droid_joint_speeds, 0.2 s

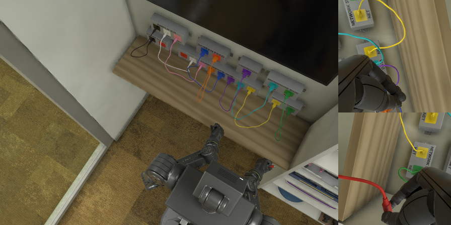R joints -16 18 -35 126 -48 -67 -7, 389 -167 971, 43 -69 -58, 85 53 0, 1, tips 14 29 104, 14 48 106, 6 38 53, -8 36 47, -18 35 43. L joints -12 16 -33 123 -45 -66 -9, 417 169 971, 43 70 -57, -85 53 0, 0, tips 7 -37 104, 17 -38 104, 5 -37 62, -8 -34 55, -18 -32 50. Torso joints 880. Base. Camera -33 19 2504, 25 24 -94, 53 -84 -7

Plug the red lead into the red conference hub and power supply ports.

[0.00, 0.00, 0.00, 0.00, 0.00, 0.00, 0.00, 1.00, 0.000, 0.000, 0.000, 0.000, 0.000, 0.000, 0.000, 0.000, 0.000, 0.000, 0.000, 0.000, 0.000, 0.000, 0.000, 0.00, 0.00, 0.00, 0.00, 0.00, 0.00, 0.00, 1.00, 0.000, 0.000, 0.000, 0.000, 0.000, 0.000, 0.000, 0.000, 0.000, 0.000, 0.000, 0.000, 0.000, 0.000, 0.000, 0.000, 0.000, 0.000, 0.00]
